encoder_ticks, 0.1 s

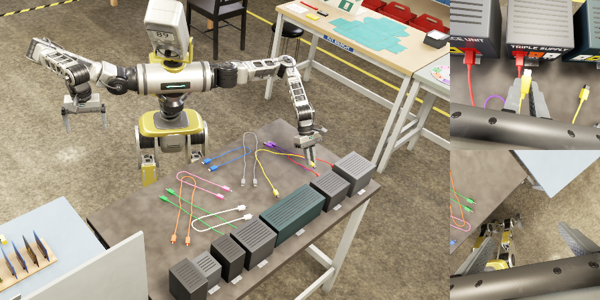R joints -2 119 25 114 125 -97 33, 321 -338 337, 0 0 -100, 0 -100 0, 110. L joints 99 109 -110 113 69 -53 29, 355 539 100, 48 16 -86, 32 -95 0, 15. Torso joints 446. Base. Camera 1575 -192 1289, -73 21 -65, 21 97 8
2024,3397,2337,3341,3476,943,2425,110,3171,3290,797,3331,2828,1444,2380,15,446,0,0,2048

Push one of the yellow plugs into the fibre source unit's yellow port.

2025,3398,2338,3340,3477,943,2424,110,3180,3343,801,3269,2854,1451,2322,0,446,0,0,2048
